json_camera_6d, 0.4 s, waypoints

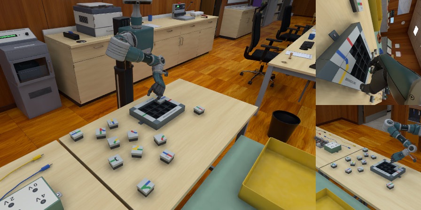R -29 -50 1183, -53 85 3, 63 42 -66, 40, tips 16 9 124, 15 84 125, 6 44 74, -10 40 65, -22 39 59. Base. Camera 1515, 4 -85 -53
{"arm": {"position": [-0.029, -0.050, 1.183], "rotation": [0.567, 0.331, 0.754, 0.629, 0.417, -0.656], "gripper": 0.040, "thumb": [0.016, 0.009, 0.124], "index": [0.015, 0.084, 0.125], "middle": [0.006, 0.044, 0.074], "ring": [-0.010, 0.040, 0.065], "little": [-0.022, 0.039, 0.059]}, "base": [0.000, 0.000, 0.000]}

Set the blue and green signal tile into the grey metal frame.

{"arm": {"position": [-0.151, 0.000, 1.093], "rotation": [0.722, 0.489, 0.489, 0.219, 0.509, -0.832], "gripper": 0.040, "thumb": [0.015, 0.009, 0.124], "index": [0.015, 0.084, 0.125], "middle": [0.006, 0.044, 0.073], "ring": [-0.010, 0.040, 0.066], "little": [-0.021, 0.039, 0.059]}, "base": [0.000, 0.000, 0.000]}
